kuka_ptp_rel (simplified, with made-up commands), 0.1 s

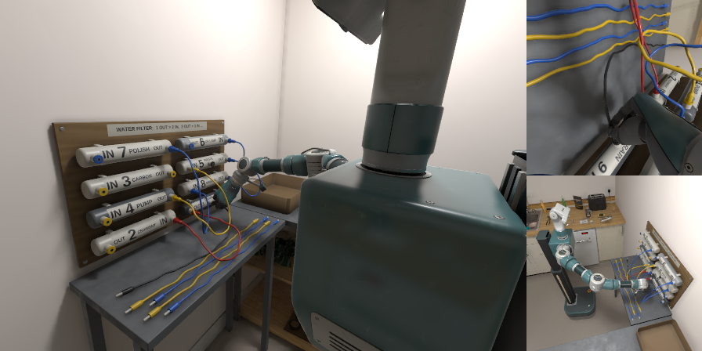R joints 84 46 -97 50 120 -51 -132, 733 -354 91, 71 -19 -68, -19 88 -44, 0, tips 15 40 125, 16 54 126, 6 44 73, -10 40 65, -21 39 58. Torso joints 693. Base. Camera 6 312 505, 58 -77 -27, -79 -61 5

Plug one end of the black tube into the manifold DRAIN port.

PTP_REL {A1 0.02, A2 0.02, A3 -0.02, A4 0.06, A5 -0.02, A6 0.02, A7 0.04}
SET_middle({middle_x 0.0, middle_y 0.1, middle_z -1.2})
SET_ring({ring_x 0.0, ring_y 0.0, ring_z -1.2})
SET_little({little_x 0.0, little_y 1.0, little_z -1.1})
